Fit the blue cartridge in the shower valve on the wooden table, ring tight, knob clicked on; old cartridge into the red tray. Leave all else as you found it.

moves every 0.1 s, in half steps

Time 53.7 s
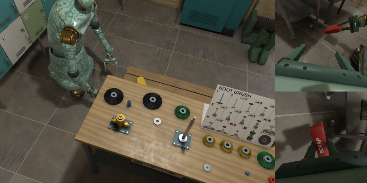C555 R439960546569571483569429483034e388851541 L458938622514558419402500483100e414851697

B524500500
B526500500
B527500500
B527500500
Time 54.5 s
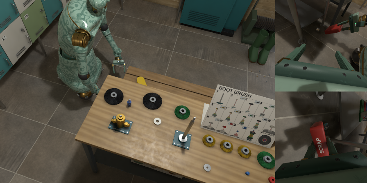C555 R461960541569571483569429483034e410851537 L480938617514558419402500483100e436851693

B522500500
B519500500
B516500500
B513500500
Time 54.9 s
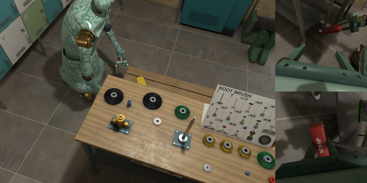C555 R468960540569571483569429483034e418851535 L488938615514558419402500483100e444851691

B510500500
B506500500
hold
hold
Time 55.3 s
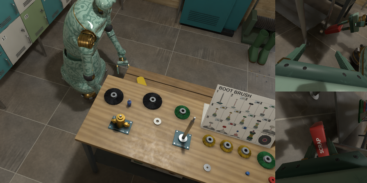C555 R470960539569571483569429483034e421851534 L490938615514558419402500483100e447851691

hold
B502500500
B506500500
B510500500
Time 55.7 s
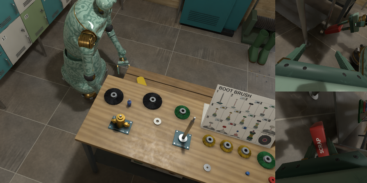C555 R472960539569571483569429483034e422851534 L492938615514558419402500483100e448851690

B515500500
B519500500
B523500500
B524500500
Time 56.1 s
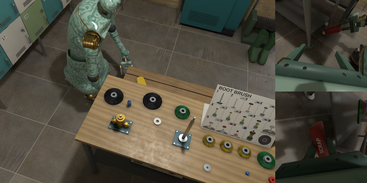C555 R480960537569571483569429483034e430851533 L500938613514558419402500483100e456851689

B524500500
B523500500
B520500500
B516500500
